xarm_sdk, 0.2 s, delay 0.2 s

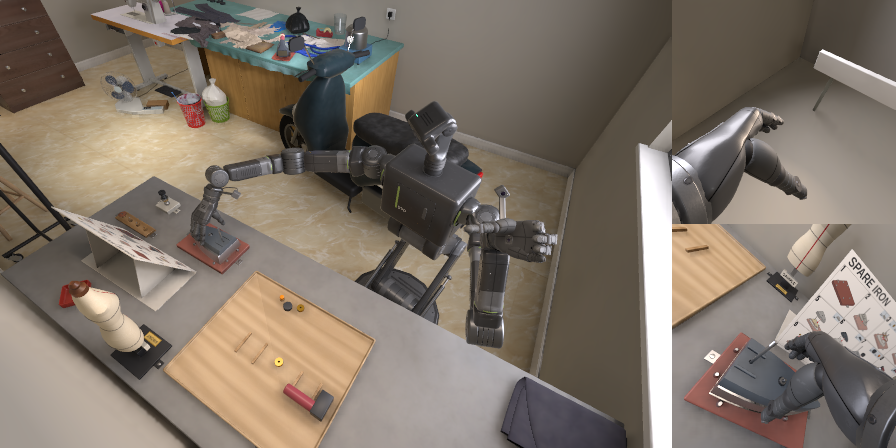R 594 -546 111, 1 1 -100, 97 23 1, 96, tips 15 -12 123, 20 105 124, 4 93 125, -12 99 122, -28 100 104. L 412 309 663, 84 -32 44, 0 -81 -59, 96, tips 15 12 123, 21 -106 124, 4 -106 125, -13 -107 122, -28 -104 102. Base. Camera 896 348 1088, -51 -44 -74, -68 73 3
right.set_servo_cartesian([594.2, -546.3, 111.0, 179.2, -0.4, 103.2])
right.set_gripper_position(847)
right.move_thumb(15.0, -11.7, 123.2)
right.move_index(19.9, 105.0, 124.4)
right.move_middle(3.7, 92.8, 124.7)
right.move_ring(-12.5, 99.2, 122.3)
right.move_little(-27.7, 100.3, 104.5)
left.set_servo_cartesian([411.7, 308.8, 663.2, -53.1, -42.8, -138.1])
left.set_gripper_position(850)
left.move_thumb(15.0, 12.0, 123.1)
left.move_index(21.1, -105.7, 124.2)
left.move_middle(4.0, -106.2, 125.3)
left.move_ring(-12.6, -106.9, 121.5)
left.move_little(-28.1, -104.4, 102.2)
base.move(0.0, 0.0, 0.0)

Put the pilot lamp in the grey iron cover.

right.set_servo_cartesian([594.1, -546.4, 111.0, 179.2, -0.4, 103.2])
right.set_gripper_position(634)
right.move_thumb(15.1, -11.1, 123.7)
right.move_index(14.9, 106.0, 123.4)
right.move_middle(5.7, 43.8, 78.7)
right.move_ring(-10.5, 40.3, 66.3)
right.move_little(-22.0, 37.9, 62.3)
base.move(-0.1, 0.1, 0.0)
